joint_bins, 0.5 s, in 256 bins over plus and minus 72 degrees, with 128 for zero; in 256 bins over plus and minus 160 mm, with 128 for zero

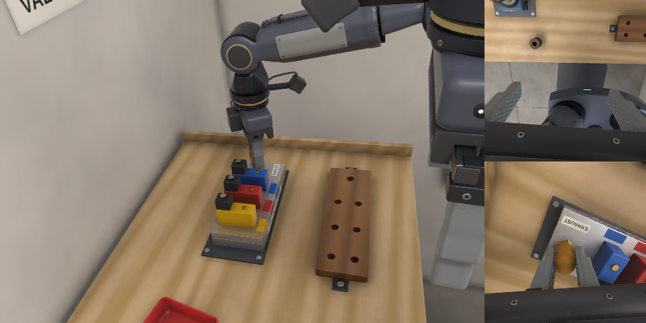R joints -14 56 -19 48 -4 79 151, 638 -183 65, 0 0 -100, -54 84 0, 23. L joints -35 4 -7 80 -18 105 25, 358 178 329, 0 0 -100, 0 -100 0, 110. Torso joints 479. Base. Camera 404 423 540, 32 -74 -60, -94 -33 -10

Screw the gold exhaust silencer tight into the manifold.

127 128 126 128 130 128 141 79 128 128 128 128 128 128 128 255 128 128 128 128
